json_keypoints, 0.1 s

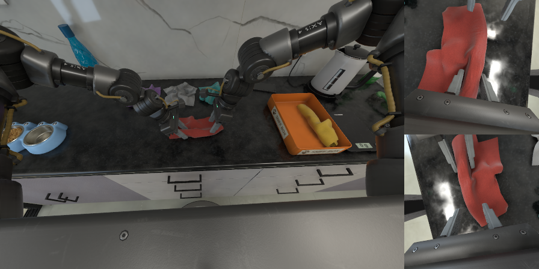R 470 -66 69, 0 31 -95, 100 0 0, 49. L 471 56 21, -1 -50 -87, -100 1 0, 36. Base. Head -3 56. Camera 121 -4 519, 56 -3 -83, -5 -100 0
{"right": {"points": [470.5, -103.7, 183.0, 435.6, -66.0, 69.2, 504.6, -66.1, 68.9]}, "left": {"points": [471.3, 116.4, 124.4, 442.7, 56.4, 20.7, 498.6, 56.1, 20.4]}, "base": [0.0, 0.0, 0.000], "head": [-0.054, 0.979]}

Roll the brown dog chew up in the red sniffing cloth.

{"right": {"points": [470.4, -102.6, 184.2, 437.8, -65.6, 70.1, 502.7, -66.2, 69.8]}, "left": {"points": [471.7, 115.5, 124.1, 438.4, 56.1, 20.2, 502.7, 55.5, 19.8]}}
